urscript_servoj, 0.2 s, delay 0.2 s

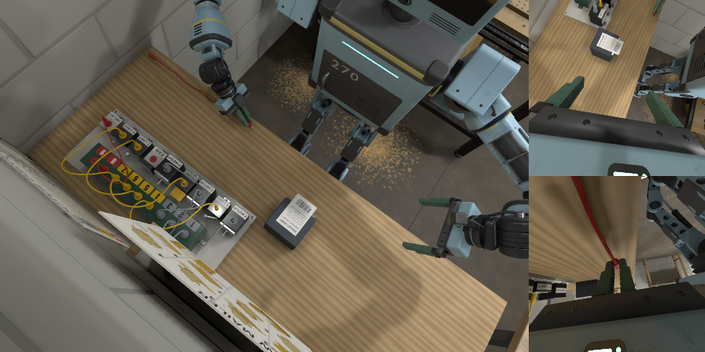R joints 32 77 -50 123 -78 46 114, 302 -244 43, 3 68 -73, -100 1 -3, 11. L joints 71 73 -31 110 -62 94 140, 386 326 338, 10 -58 -81, -99 -16 -1, 110. Torso joints 500. Base. Camera 775 92 1140, -30 -14 -94, -60 79 7
servoj([0.5623, 1.3424, -0.8794, 2.1459, -1.3598, 0.8087, 1.9884]) # right
rq_move(230) # right
servoj([1.2393, 1.2823, -0.5375, 1.9267, -1.0849, 1.6319, 2.4433]) # left
rq_move(0) # left
set_torso([0.500])
set_base([0.000, 0.000, 0.0000])

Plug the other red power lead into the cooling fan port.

servoj([0.7751, 1.3539, -0.7659, 2.2070, -1.4322, 1.0958, 1.9297]) # right
rq_move(255) # right
servoj([1.2380, 1.2827, -0.5382, 1.9269, -1.0853, 1.6313, 2.4429]) # left
